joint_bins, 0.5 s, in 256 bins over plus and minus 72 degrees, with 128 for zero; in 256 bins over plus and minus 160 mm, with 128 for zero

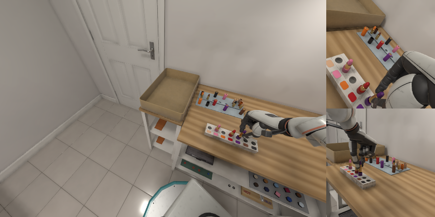R joints -3 -11 126 25 48 -77, 501 127 93, 1 1 -100, 72 69 1, 1, tips 22 50 176, 23 81 178, 9 64 90, -14 60 80, -31 59 73. Torso joints 347. Base. Camera -5 213 611, 46 48 -75, 72 -70 0

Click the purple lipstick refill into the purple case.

128 128 130 130 125 127 0 128 128 128 128 128 128 128 128 128 128 128 128 128 128 128 128 128 128 128
